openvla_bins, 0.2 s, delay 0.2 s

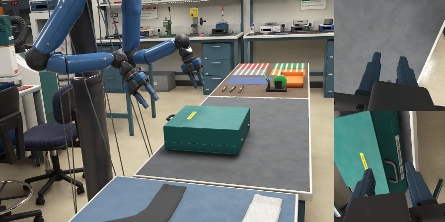R -68 -40 1618, 61 79 3, -72 54 43, 50. L 159 -130 1881, 38 91 15, -86 30 41, 28. Base. Camera 586, -6 -96 -28

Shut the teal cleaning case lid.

128 128 128 128 128 128 135 128 128 128 128 128 128 76 128 128 128
